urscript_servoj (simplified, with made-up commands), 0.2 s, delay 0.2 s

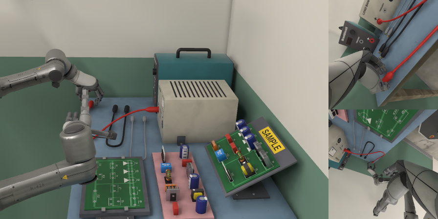R joints 16 13 -14 88 -82 80 -64, 516 19 225, 6 88 47, -26 47 -84, 104, tips 9 -10 133, 25 112 135, 7 113 135, -11 113 131. L joints -5 21 8 111 7 -65 -13, 508 511 29, 8 38 -92, -99 10 -5, 32, tips 15 -26 134, 26 -74 135, 7 -75 135, -11 -44 71. Torso joints 820. Base. Camera 604 -1140 723, 12 91 -40, 99 -11 4
right: servoj([0.2792, 0.2322, -0.2407, 1.5349, -1.4391, 1.3983, -1.1179])
right: rq_move(0)
right: set_thumb([0.009, -0.010, 0.133])
right: set_index([0.025, 0.112, 0.135])
right: set_middle([0.007, 0.113, 0.135])
right: set_ring([-0.011, 0.113, 0.131])
left: servoj([-0.0885, 0.3609, 0.1353, 1.9428, 0.1258, -1.1348, -0.2240])
left: rq_move(176)
left: set_thumb([0.015, -0.026, 0.134])
left: set_index([0.026, -0.074, 0.135])
left: set_middle([0.007, -0.075, 0.135])
left: set_ring([-0.011, -0.044, 0.071])
set_torso([0.820])
set_base([0.000, 0.000, 0.0000])

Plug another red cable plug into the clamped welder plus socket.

left: servoj([-0.0934, 0.3516, 0.1309, 1.9148, 0.1170, -1.0998, -0.2268])
left: rq_move(208)
left: set_thumb([0.016, -0.033, 0.134])
left: set_index([0.026, -0.069, 0.135])
left: set_middle([0.007, -0.066, 0.135])
left: set_ring([-0.011, -0.043, 0.071])
set_base([0.000, 0.000, 0.0002])
